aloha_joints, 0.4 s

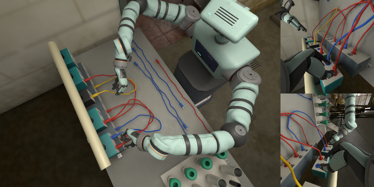R joints 120 57 -83 84 115 -41 -37, 682 -36 262, 69 7 -72, 0 99 10, 12, tips 13 22 105, 13 56 105, 6 37 62. L joints 114 59 -84 61 137 -56 -72, 757 186 222, 70 7 -71, 0 99 10, 12, tips 12 -22 104, 13 -57 105, 5 -36 61. Torso joints 131. Base. Camera 694 240 912, -15 -30 -94, -87 50 -2
[1.989, 1.026, -1.459, 1.065, 2.399, -0.974, -1.252, 0.15, 0.012, -0.022, 0.104, 0.013, -0.057, 0.105, 0.005, -0.036, 0.061, 2.096, 0.998, -1.443, 1.468, 2.012, -0.713, -0.645, 0.15, 0.013, 0.022, 0.105, 0.013, 0.056, 0.105, 0.006, 0.037, 0.062, 0.131, 0.000, 0.000, 0.000]

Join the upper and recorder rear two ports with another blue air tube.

[2.015, 1.027, -1.447, 1.049, 2.410, -1.020, -1.229, 0.15, 0.013, -0.022, 0.104, 0.012, -0.056, 0.105, 0.006, -0.037, 0.063, 2.096, 0.997, -1.443, 1.468, 2.013, -0.714, -0.645, 0.15, 0.013, 0.022, 0.105, 0.012, 0.057, 0.106, 0.005, 0.037, 0.062, 0.131, 0.000, 0.000, 0.000]
